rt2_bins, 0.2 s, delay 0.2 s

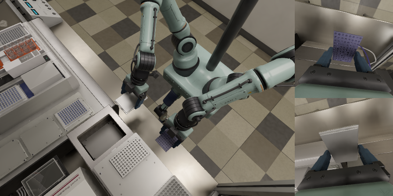R 356 -111 975, 31 -1 -95, 0 100 -1, 87. L 345 131 962, 27 0 -96, 0 100 0, 67. Camera 582 175 1698, -35 -29 -89, -74 66 7

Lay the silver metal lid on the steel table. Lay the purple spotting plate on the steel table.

0 127 139 92 128 128 128 38 128 129 92 128 128 128 91
